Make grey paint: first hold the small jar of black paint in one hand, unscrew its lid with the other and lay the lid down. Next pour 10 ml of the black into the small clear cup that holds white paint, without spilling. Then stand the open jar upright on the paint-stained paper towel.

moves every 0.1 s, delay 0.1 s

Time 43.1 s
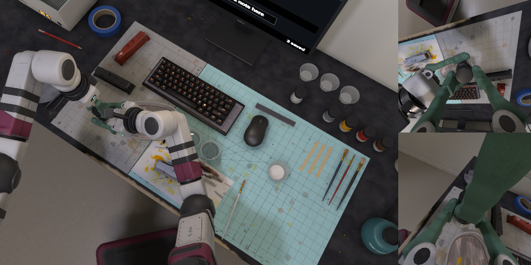C573 R435722330418548530534499594029e504714262 L438712329514599496413514547033e406661276

L498487500
L497482501500500500500
L498483500
L498486499
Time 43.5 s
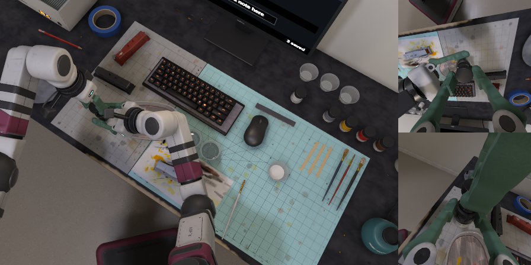C573 R435722330418548530534499594029e505714262 L437707330514599496411514543033e405659277

hold
L499498500
hold
hold
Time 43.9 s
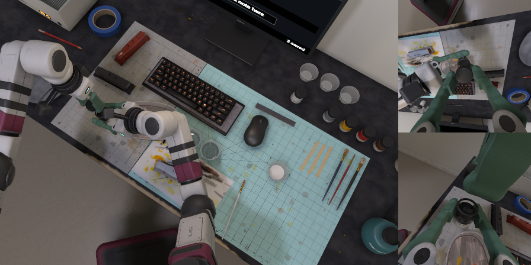C573 R435722330418548530534499594029e505714262 L437703330514599496411514543033e405657277

L493499505502502497500
L483499511505503494500
L468501516509506490500
L457506519512510488500
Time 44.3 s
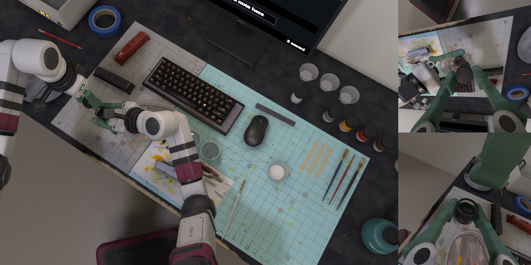C573 R436722330417548530534499594029e505714262 L433703332518598499413517546033e401658277

L457520514512514491500
L465535505511518496500
L482549495509520502500
L496557488507521507500
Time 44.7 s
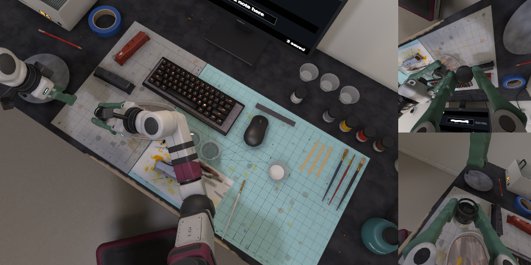C573 R435722330418548530534499594029e505714262 L416711338532594510427518566033e387670274

L505558485505522510500
L509553486505520510500
L509545491504514507500
L506536496503508504500
